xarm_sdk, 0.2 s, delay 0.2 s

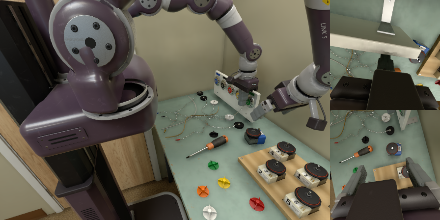R 493 -131 206, 3 55 -83, 100 -6 0, 94. L 551 68 123, -1 -1 -100, 1 -100 1, 0. Base. Camera 92 -475 528, 16 83 -53, 96 -25 -11
right.set_servo_cartesian([493.0, -130.5, 206.3, -179.7, -33.6, 86.3])
right.set_gripper_position(850)
left.set_servo_cartesian([551.4, 68.2, 123.1, 179.5, 0.3, 0.6])
left.set_gripper_position(0)
base.move(0.0, 0.0, 0.0)

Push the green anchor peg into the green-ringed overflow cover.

right.set_servo_cartesian([493.8, -130.4, 205.9, -179.7, -33.6, 86.2])
left.set_servo_cartesian([536.4, 68.2, 126.4, 179.8, -0.1, 0.4])
left.set_gripper_position(118)
base.move(-0.2, 0.0, 0.0)
